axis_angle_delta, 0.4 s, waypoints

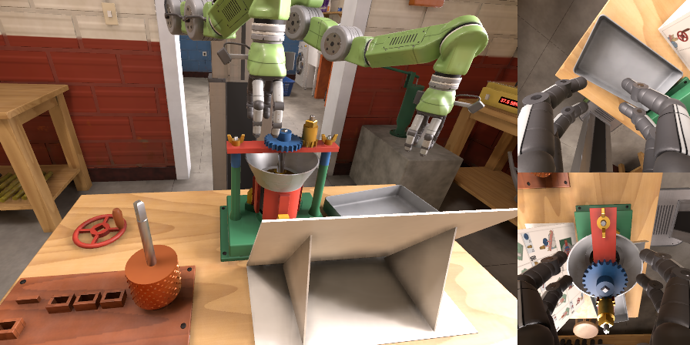R 527 -4 306, 0 -1 -100, -100 0 0, 90, tips 18 -53 146, 18 53 147, -18 53 146, -18 -53 147. L 472 433 221, 0 0 -100, 65 -76 0, 43, tips 18 30 147, 18 -29 146, -18 -29 146, -18 29 147. Base. Camera 1051 -90 490, -85 14 -50, 13 99 5

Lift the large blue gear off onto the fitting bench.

right position: -0.1 4.7 -1.7; rotation: 0.92 -0.39 0.06 0.5; thumb: 0.0 0.0 0.0; index: 0.0 0.0 0.0; middle: 0.0 0.1 0.0; ring: 0.0 -0.1 0.0
left position: 0.0 0.0 0.0; gripper: 4.2; thumb: 0.0 0.0 0.0; index: 0.0 0.0 0.0; middle: 0.0 0.0 0.0
base: 0.0 0.0 0.0
